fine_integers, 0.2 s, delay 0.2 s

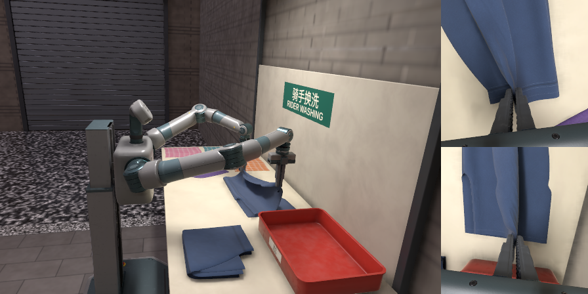R 759 -193 152, -1 1 -100, 100 0 -1, 7. L 678 190 85, 0 0 -100, -100 0 0, 7. Base. Camera 169 -1550 775, 19 94 -29, 98 -19 4
75864,-19296,15167,-22149,-22134,48,690,67761,19043,8479,22212,-22216,-60,696,0,0,0

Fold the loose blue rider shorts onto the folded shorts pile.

79895,-19275,8325,-22193,-22177,4,761,69295,19032,5531,22224,-22228,-37,757,-24,2,1
